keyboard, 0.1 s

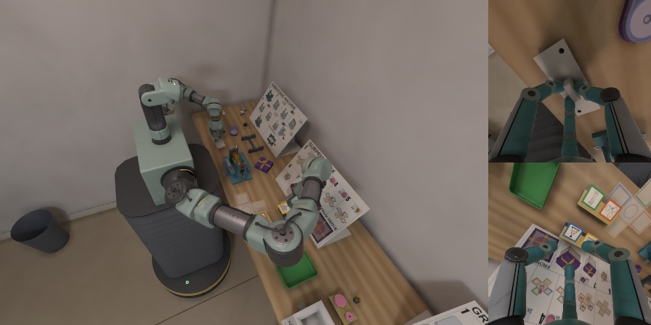R 260 787 469, 0 100 0, -39 0 92, 44, tips 0 -30 146, 26 15 147, -26 15 147. L -131 969 1064, 0 100 0, 91 0 41, 18, tips 0 16 147, 15 -8 147, -15 -8 147. Base. Camera 1008, 3 75 66, 100 -4 0

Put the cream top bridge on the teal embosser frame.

L> r22 x15
